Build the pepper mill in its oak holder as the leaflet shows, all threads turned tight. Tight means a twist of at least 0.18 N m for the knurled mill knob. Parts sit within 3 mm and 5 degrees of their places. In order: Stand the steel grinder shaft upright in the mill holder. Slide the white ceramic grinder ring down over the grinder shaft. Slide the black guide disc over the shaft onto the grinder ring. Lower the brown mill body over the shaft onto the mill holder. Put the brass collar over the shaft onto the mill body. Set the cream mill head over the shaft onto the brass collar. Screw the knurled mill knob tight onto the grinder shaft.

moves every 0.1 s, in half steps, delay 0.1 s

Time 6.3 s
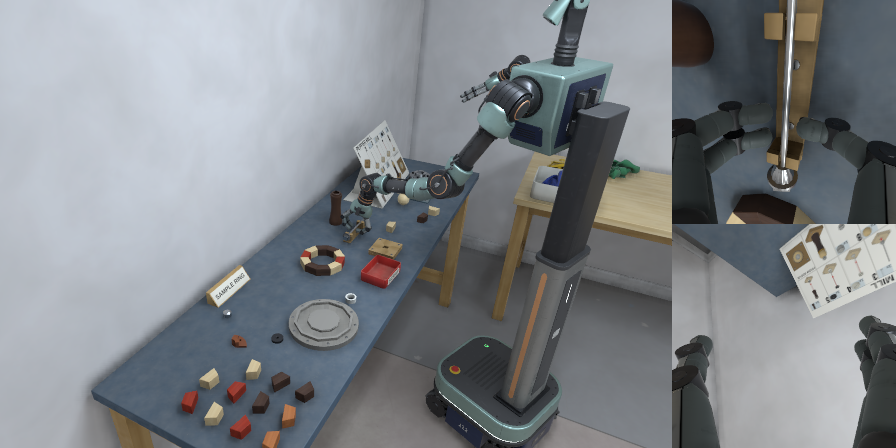C530 R649646771451570552418482446126t500425646i512574647m488574647e723667720 L516753668474596513584529455019t500519629i512483630m488483630e588673610

hold
hold
Lt500496500i500505500m500505500
L501498497i500505500m500505500
Lt500497500
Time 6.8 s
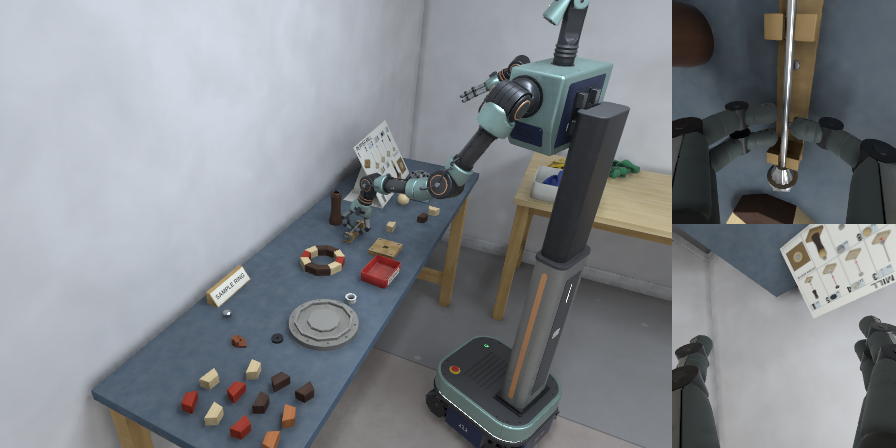C530 R649646771451570552418482446126t500425646i512574647m488574647e723667720 L516753668474596513584529455009t500514629i512488630m488488630e588673610

Lt500496500i500505500m500505500
Lt500496500i500505500m500505500
Lt500499500i500500501
Lt500498498i500501499m500501499
R501498497 Li500502498m500501498
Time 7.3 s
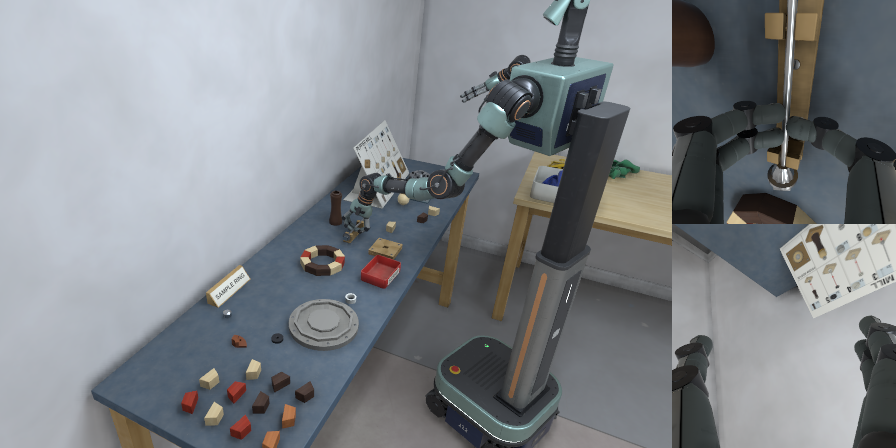C530 R649646771451570552418482446126t500425646i512574647m488574647e723667720 L516753668474596514584529455000t500511630i512493631m488493631e588673610

Lt500496498i500504498m500503498
hold
hold
L502470499
L502438499503498501500t500496498i500504498m500504498
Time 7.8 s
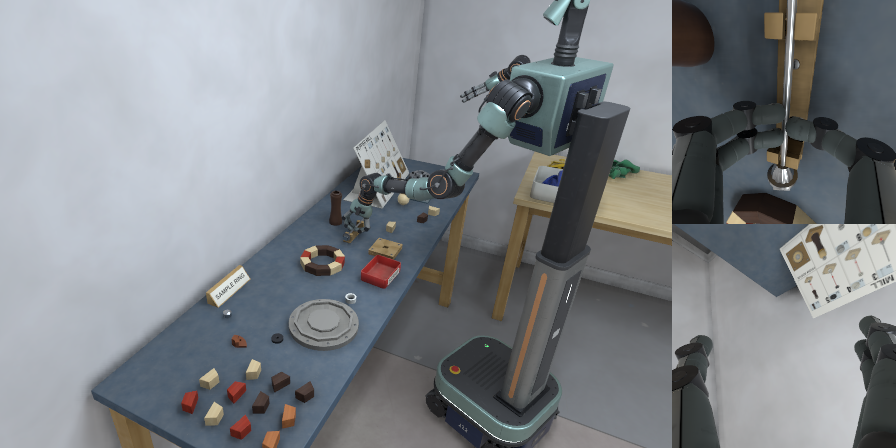C530 R649646771451570552418482446126t500425646i512574647m488574647e723667720 L516753668474596513585529455000t500510630i512493631m488493631e588673610

L502420495514494502500
L504422489526490504500t500495496i500505497m500505497
L507438486533486505500
L509458481536486506500t500494496i500506497m500506497
L510474478537488505500
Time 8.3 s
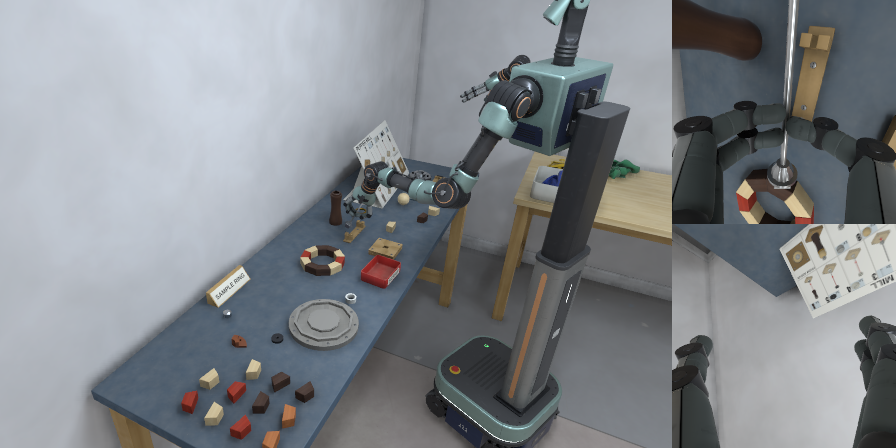C530 R649646770451570552418482446126t500425646i512574647m488574647e723667720 L517735667469591529587539469000t500510630i512493631m488493631e590674595

L513482475537488505500t500492495i500506496m500506496
L515488476537488505500
L519492474537488505500
L521492473537486505500
L523492472537486505500
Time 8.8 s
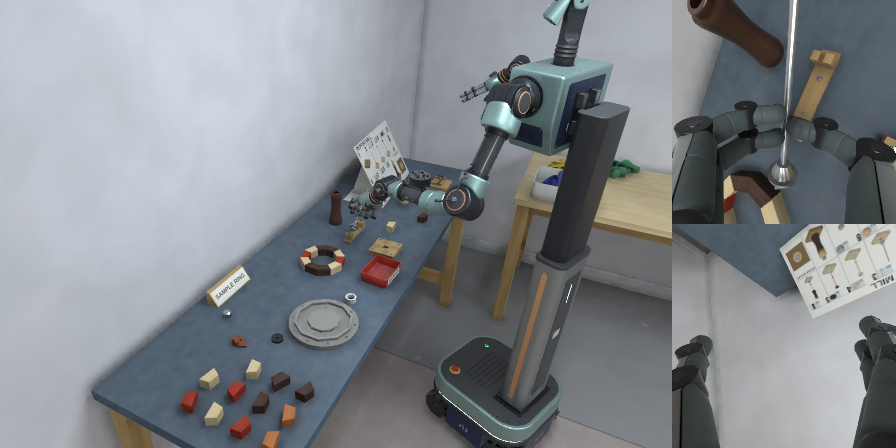C530 R648646771451570552418482446126t500425646i512574647m488574647e723667720 L520731661461574554587549496000t500510630i512494631m488493631e594671572

L527492472537488503500
L527490472537488503500
L528490470537486505500
L529488472535484504500
L523490479528486503500
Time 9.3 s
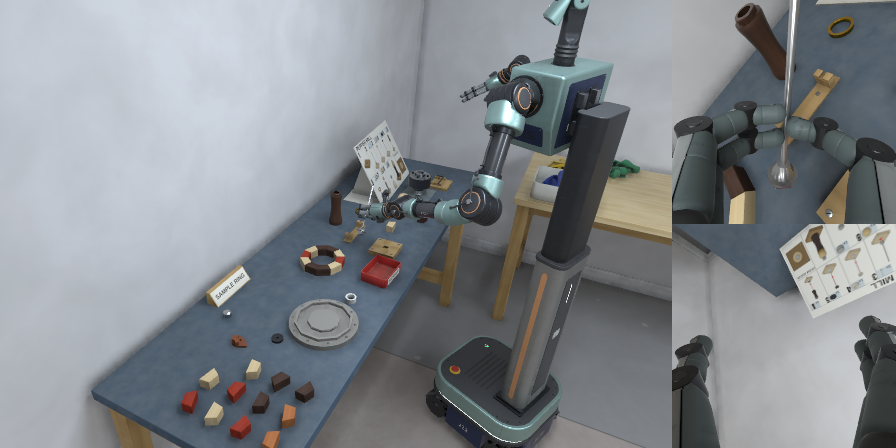C530 R648646770451570552418482446126t500425646i512574647m488574647e723667720 L527728653450551570584549524000t500510630i512494631m488493631e601666557

L520492486521492502500
L515492489514494502500
L511494486514492502500
L513492485516490502500
L522490481521486504500
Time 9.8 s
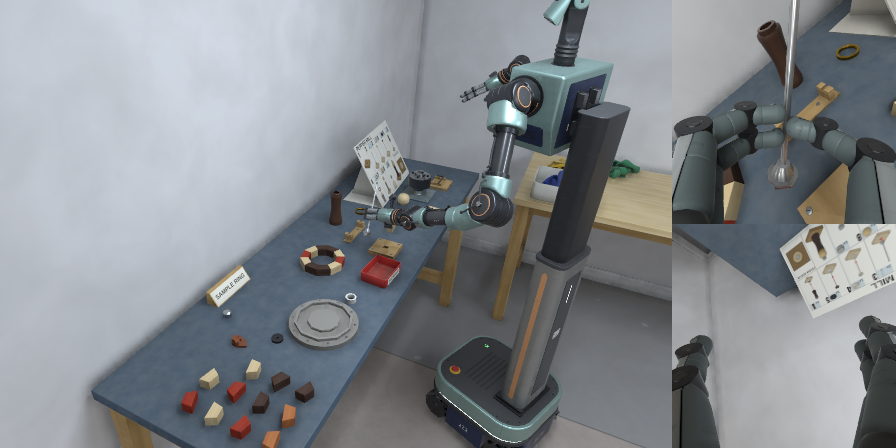C530 R648646771451570552418482446126t500425646i512574647m488574647e722667720 L531726650443537574581544540000t500510630i512494631m488493631e608665554

L529486476528480503500
L532488474531478501500
L532488479531476501500
L529494482531474501500
L527498488530474499500
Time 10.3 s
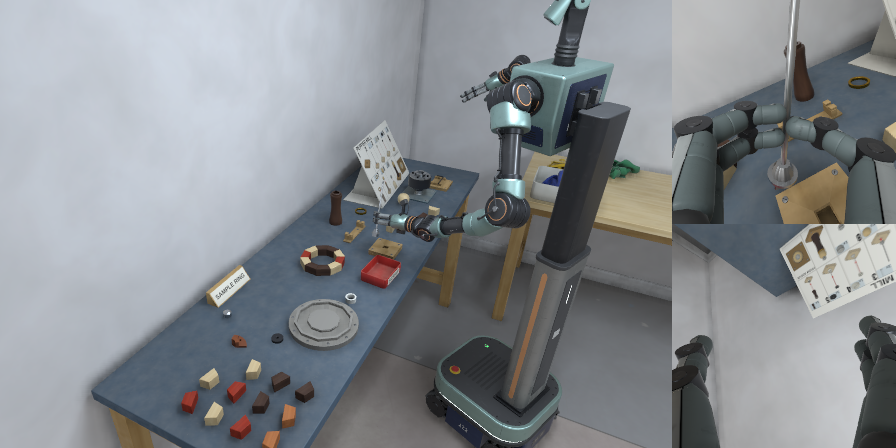C530 R649646770451570552418482446126t500425646i512574647m488574647e722667720 L538723644429518568570531565000t500510630i512494631m488493631e620667554

L527504492530474498500
L524508496529474496500
L524518496527474497500
L524526494525476497500
L517532490521482497500
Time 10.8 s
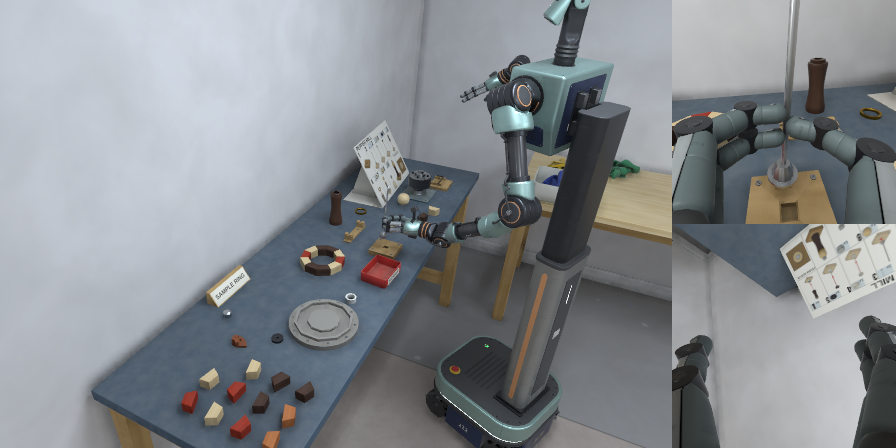C530 R649646771451570552418482446126t500425646i512574647m488574647e722667720 L544726641414504551551509585000t500510630i512494631m488493631e634672564

L514532487515488500500
L507518490507494501500
hold
hold
hold
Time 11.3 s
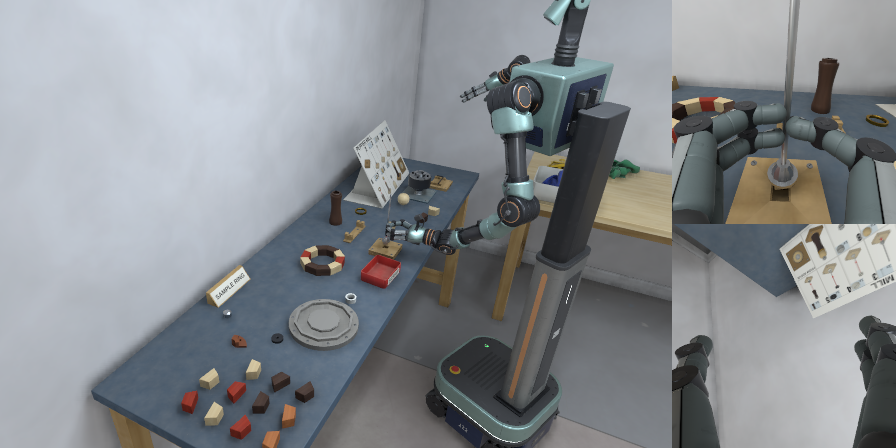C530 R649646771451570552418482446126t500425646i512574647m488574647e722667720 L546731639410500544544500590000t500510630i512494631m488493631e636675572

L501506497499498498500
L501514497
L499516498502498499500
L499514498
L501512497
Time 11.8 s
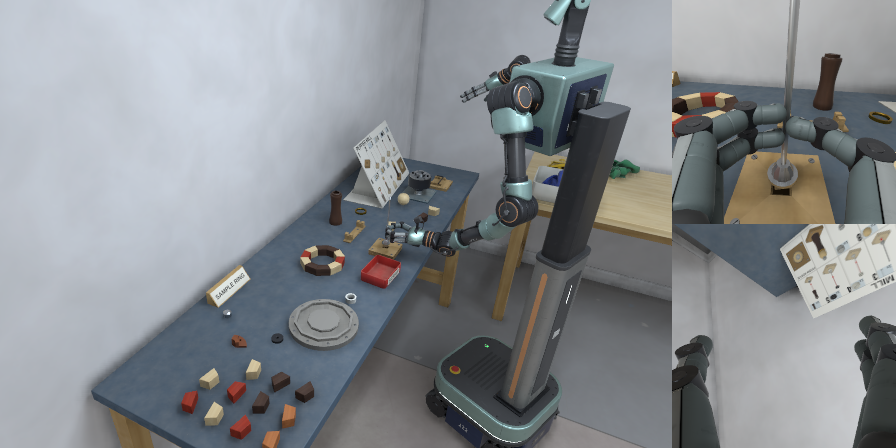C530 R649646771451570552418482446126t500425646i512574647m488574647e722667720 L546734639410500543543499590000t500510630i512494631m488493631e635676573

L501510497
L501512497
L503516497
hold
hold
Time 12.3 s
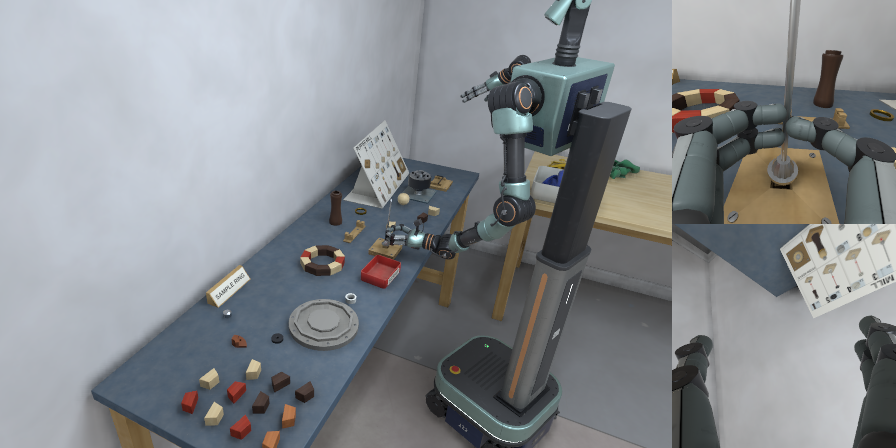C530 R649646771451570552418482446126t500425646i512574647m488574647e722667720 L546737639410500543543499590000t500510630i512494630m488493631e634677576

L499506498
hold
L501504497
L501496497
L502492499500502500500
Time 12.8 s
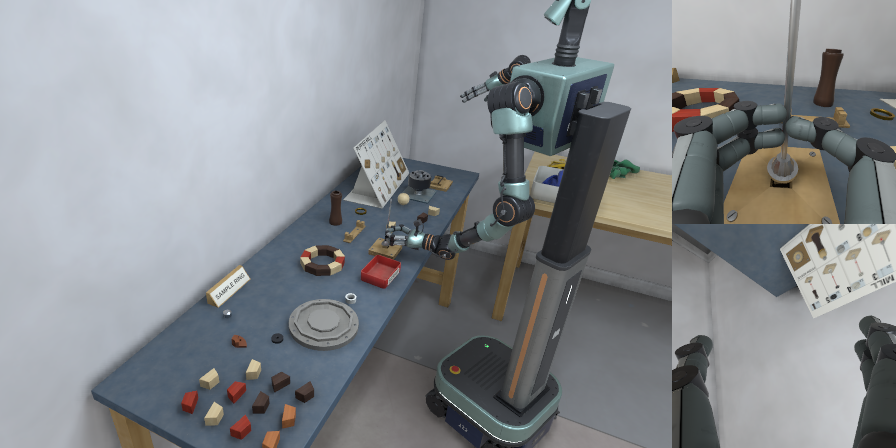C530 R649646771451570552418482446126t500425646i512574647m488574647e722667720 L546737639410500543543499590000t500510630i512494630m488493631e634677576

L499490498500508500500
L499492498499512498500t500491494i500506498
L500494496499514498500
L501496497499516498500
L499498498498516496500
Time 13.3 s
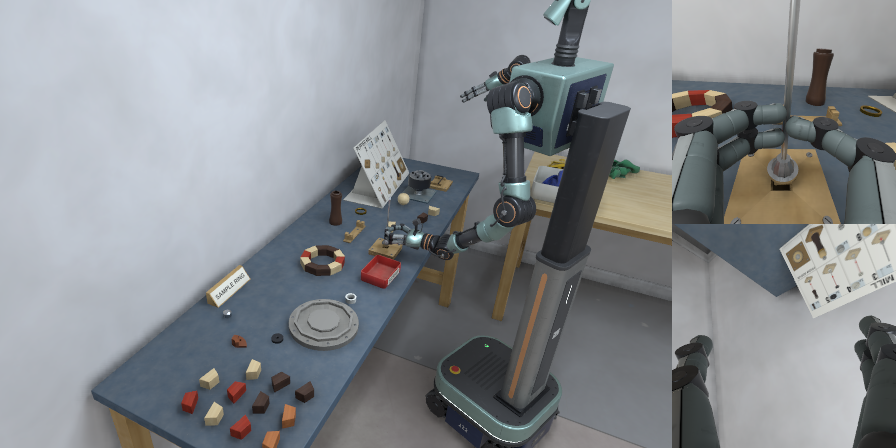C530 R649646771451570552418482446126t500425646i512574647m488574647e722667720 L546736639414501551551499586000t500510630i512494631m488493631e633676572

L498498496498514496500
L501498497499508498500
L502498499
hold
hold
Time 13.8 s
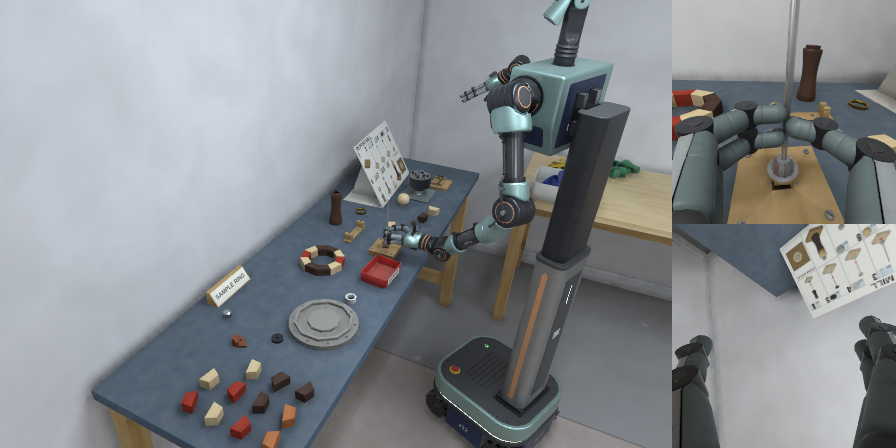C530 R649646771451570552418482446126t500425646i512574647m488574647e722667720 L546736640419504558558499581000t500510630i512494631m488493631e631674568

hold
L501502497501498502500
L501508497502496504500
L502510499
L502512499
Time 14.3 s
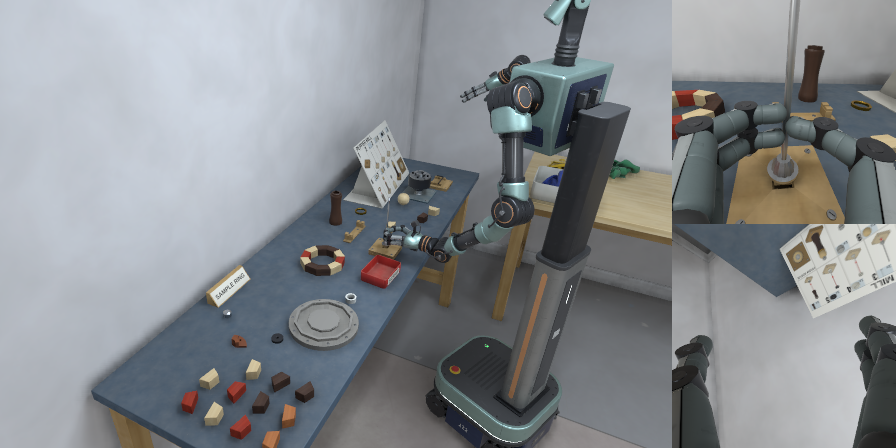C530 R649646771451570552418482446126t500425646i512574647m488574647e722667720 L546737639418502557557499582000t500510630i512494631m488493631e630675569

L501510497
L501508497
L502506499
hold
hold
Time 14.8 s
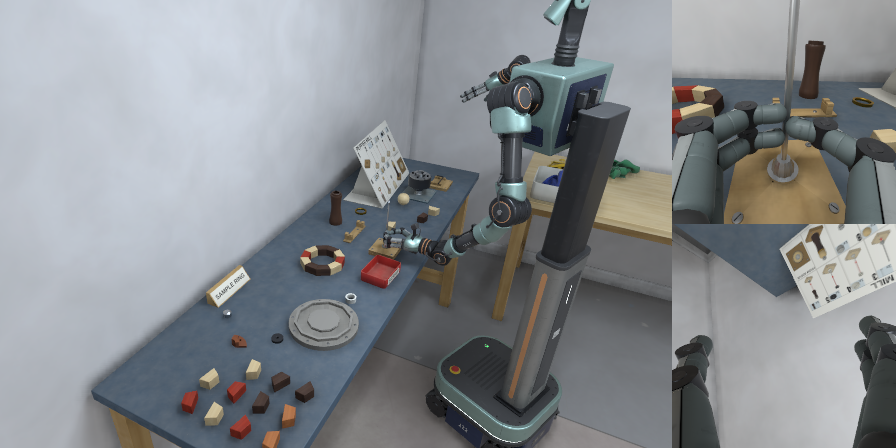C530 R649646771451570552418482446126t500425646i512574647m488574647e722667720 L546739640418502557557499582000t500510630i512494631m488493631e630676572

hold
L501498497t500495497i500503498m500503499
Lt500501500i500501500m500501500
L503500497t500502500i500498500m500498500
Lt500503500i500497500m500497500
Lt500504500i500495500m500495500
Lt500510500i500488500m500489500
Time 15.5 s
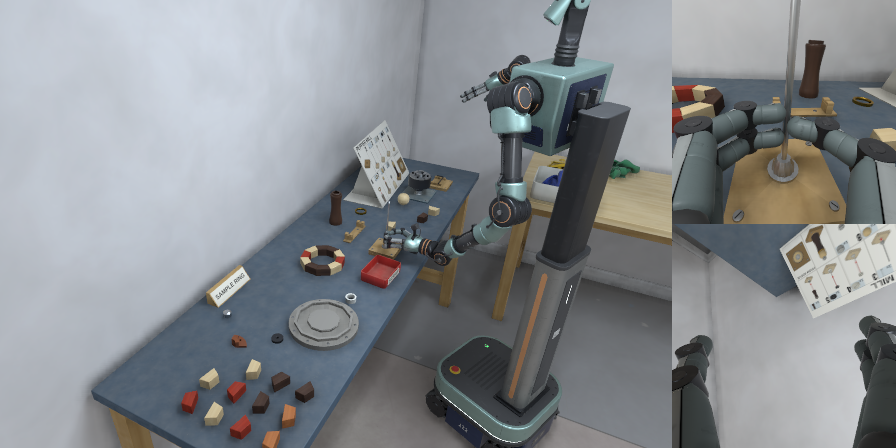C530 R649646771451570552418482446126t500425646i512574647m488574647e722667720 L546740639418502557557499582002t500512630i512493631m488492631e630676572

Lt500507500m500490500
hold
hold
hold
L525488482t500502500i500498500m500498500
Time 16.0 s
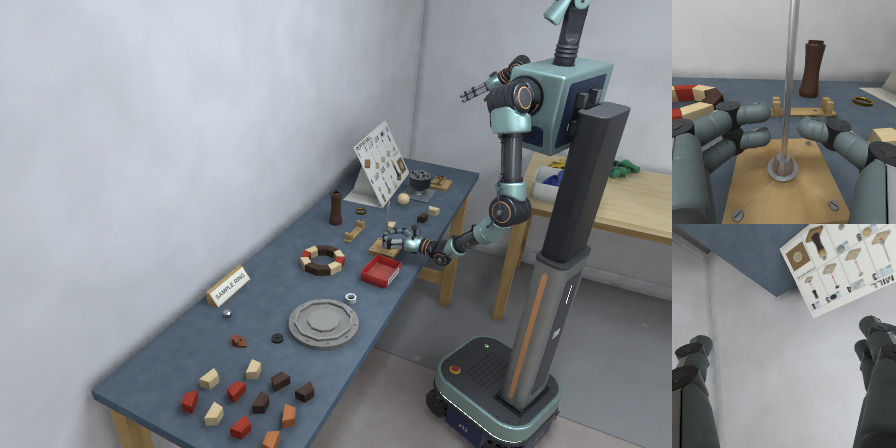C530 R649646771451570552418482446126t500425646i512574647m488574647e722667720 L546740639418502557557499582022t500520630i512481631m488482631e630676572

L544476462498502501500t500510500i500490500m500490500
L525468445482514504500t500514501i500486501m500486501
L486462440466526507500
L452468447454534505500
L433478458447536504500
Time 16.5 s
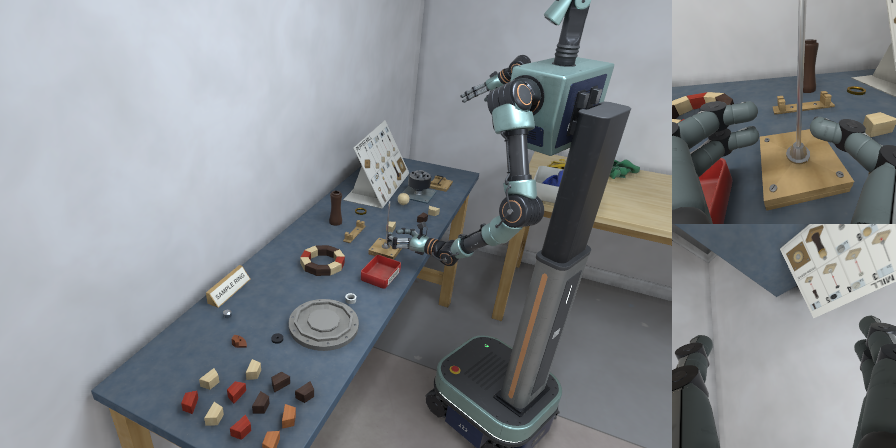C530 R649646771451570552418482446126t500425646i512574647m488574647e723667720 L550733629424508564564512576045t500532631i512470632m488470632e631668556

L424486464442536502500i500499500
L428496467439532501500
L431502463436530500500
L436506461441526500500
L450504463452518500500
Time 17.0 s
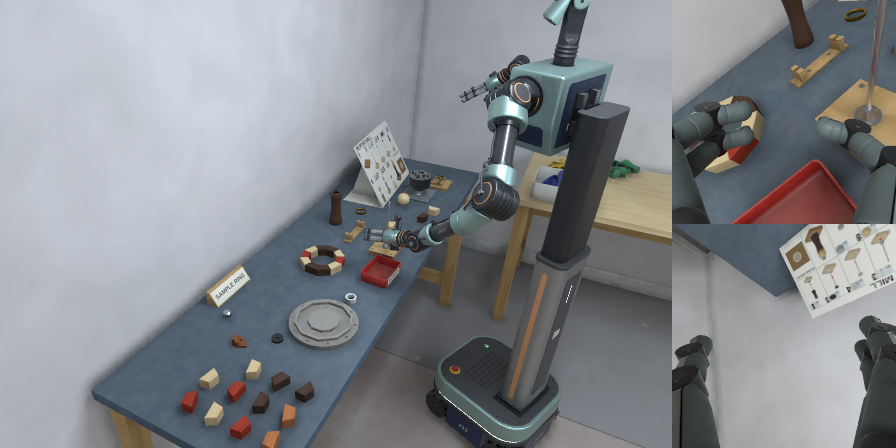C530 R648646770451570552418483446126t500425646i512574647m488574647e722667720 L531732619446545571583544535050t500534631i512467632m488467632e601648538

L466504469467510500500
L476504476476508500500
L484502483483504501500
L494500492492502501500
hold
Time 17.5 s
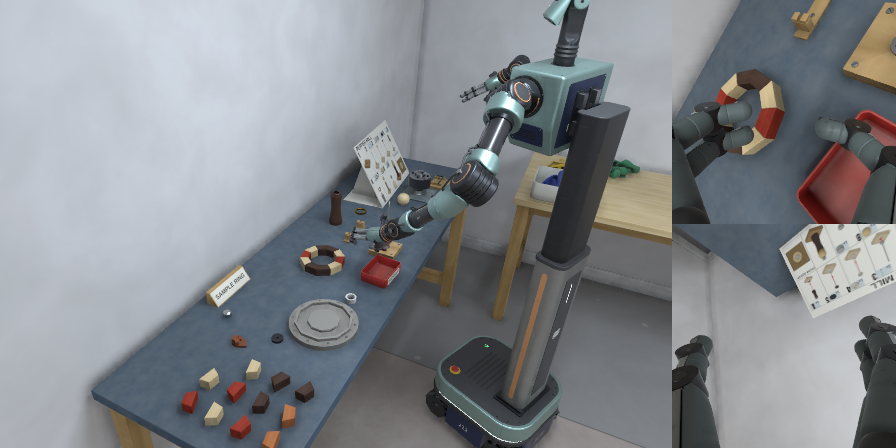C530 R648646770451570552418482446126t500425646i512574647m488574647e722667720 L521734612454566560585551510050t500534631i512467632m488467632e587638538

hold
hold
hold
L488506488483504497500
L474512472465510492500
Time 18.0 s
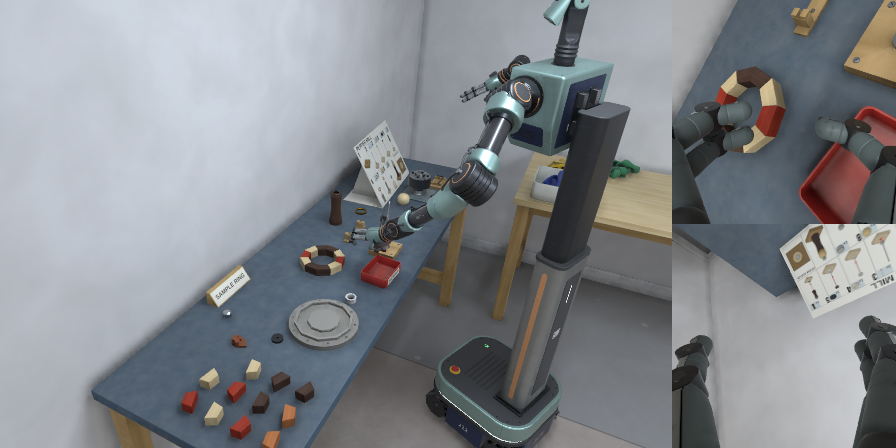C530 R649646770451570552418483446126t500425646i512574647m488574647e722667720 L521734611454567558586551508050t500534631i512467632m488467632e587638538

L465506457450512487500
L462498440443512486500
L468494424439516492500
L482498412439524497500
L495506406442528502500
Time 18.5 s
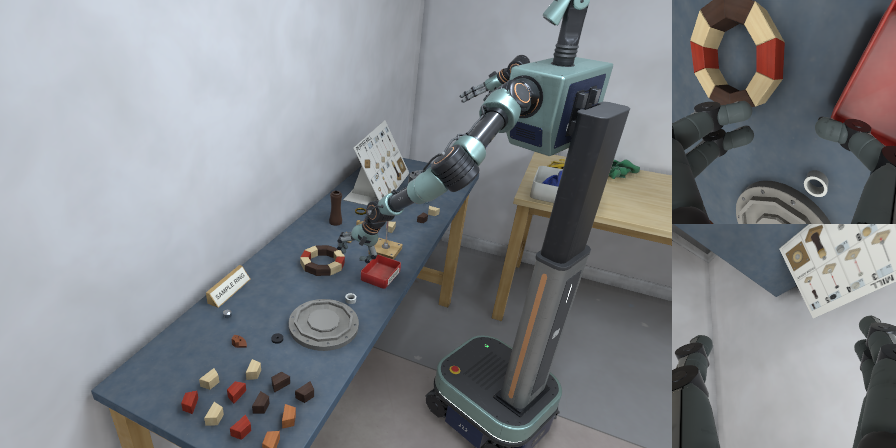C530 R648646771451570552418483446126t500425646i512574647m488574647e722667720 L512736595467591523588539473050t500534631i512467632m488467632e575629541

L501514405445530505500
L508524406445532505500
L513532417447530504500
L510534440457518502500
L505530463468508497500
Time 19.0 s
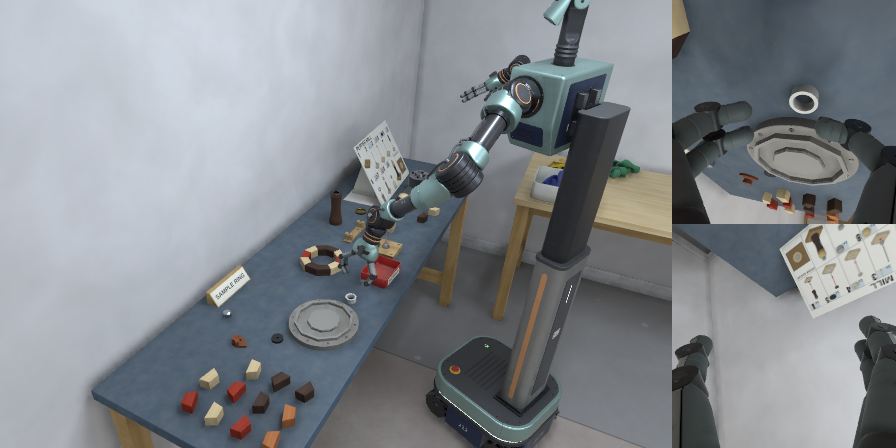C530 R648646770451570552418483446126t500425646i512574647m488574647e723667720 L512743570465592486574518435050t500534631i512467632m488467632e578633541

L503516483481502497500
L505504496
L504498498
hold
hold
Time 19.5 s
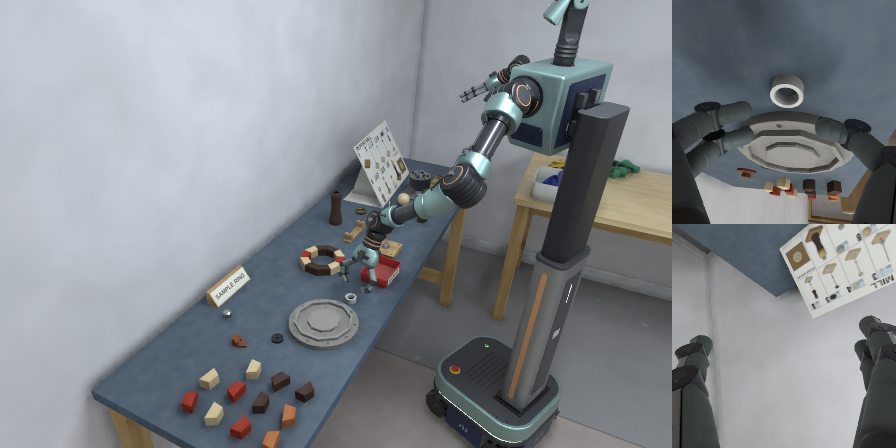C530 R648646771451570552418482446126t500425646i512574647m488574647e722667720 L513746566465591475573509432050t500534631i512467632m488467632e583643544

hold
L503498501
hold
hold
L503496501
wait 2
L495520494
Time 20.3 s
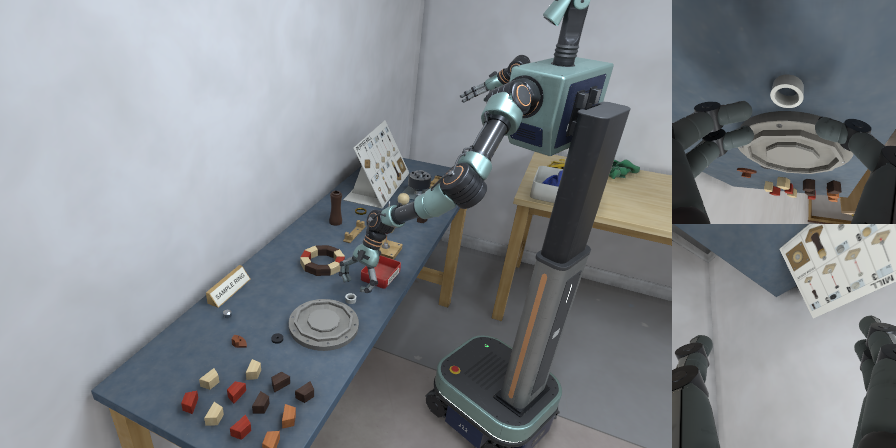C530 R648646770451570552418482446126t500425646i512574647m488574647e722667720 L513746566465591476573510432050t500534631i512467632m488467632e583643544

L489542490
L488548488
L489538490
L492528493
L495518494
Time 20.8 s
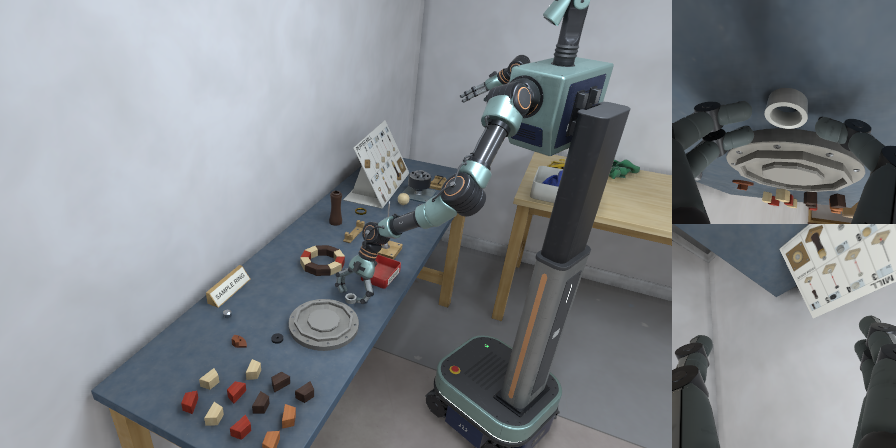C530 R648646770451570552418483446126t500425646i512574647m488574647e722667720 L510756564466591476573509432050t500534631i512467632m488467632e586653550

L498508496
L502500499
hold
Lt500496499i500504499m500504499
Lt500488499i500512499m500512499
hold
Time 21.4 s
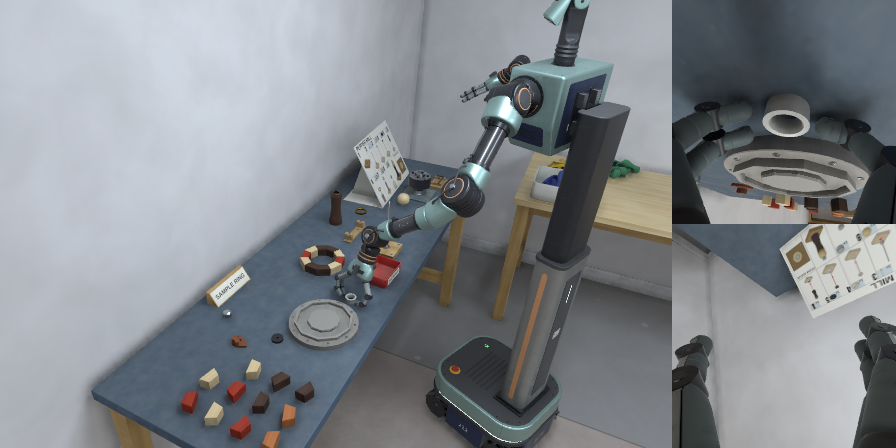C530 R649646770451570552418482446126t500425646i512574647m488574647e723667720 L509758563465591476573510432049t500534631i512467632m488468632e586655553

Lt500493499i500506499m500506499
Lt500499499
Lt500499498i500503498m500501499
Lt500496497i500506497m500504498
Lt500493497i500507497m500505498
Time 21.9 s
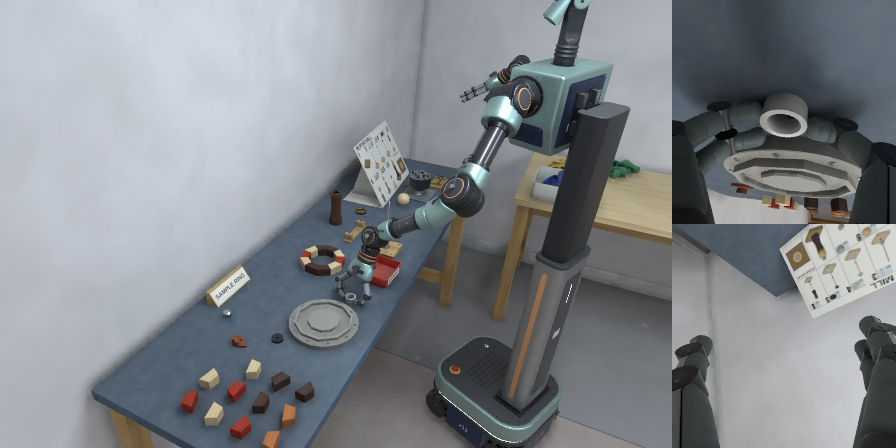C530 R648646770451570552418482446126t500425646i512574647m488574647e722667720 L509758563465591476573510432031t500525629i512476631m488477630e586655553

Lt500494498
Lt500493498i500508498m500504499
hold
Lt500493497i500509497
Lm500503500
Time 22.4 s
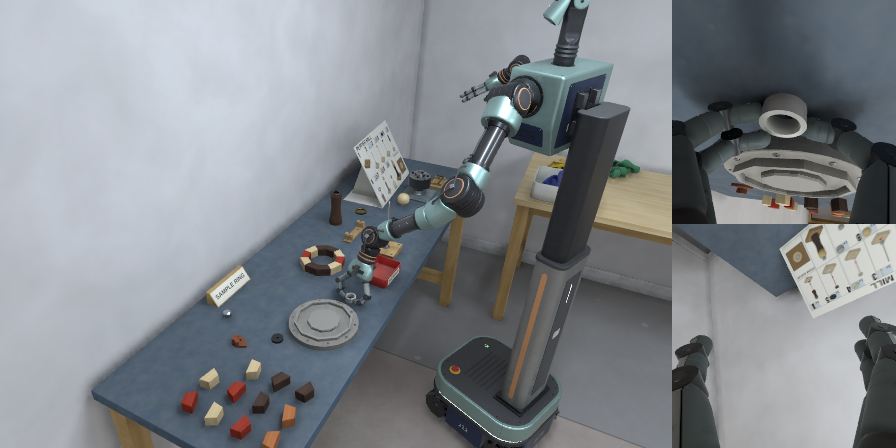C530 R648646770451570552418483446126t500425646i512574647m488574647e722667720 L509758563465591476573510432027t500523629i512476631m488482629e586655553

L502492499i500509497m500502500
L502466499499502498500
L503438503499506498500t500494498i500508498m500501500
L507416516501514497500t500495498i500507498
L516412535505522496500m500500499
